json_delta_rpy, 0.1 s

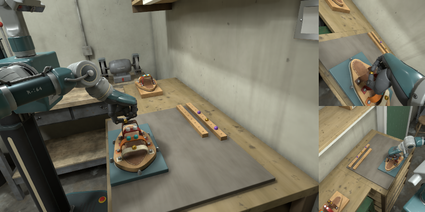R 434 -199 100, 1 -1 -100, 82 57 0, 2, tips 18 33 107, 19 58 108, 7 44 67, -10 41 60, -21 40 54. Base. Camera 560 -780 415, -1 91 -41, 100 -2 -8

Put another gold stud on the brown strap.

{"arm": {"grip": 0.03, "thumb": {"thumb_x": -1.0, "thumb_y": -1.0, "thumb_z": 0.0}, "index": {"index_x": -0.1, "index_y": 2.0, "index_z": 0.0}}}
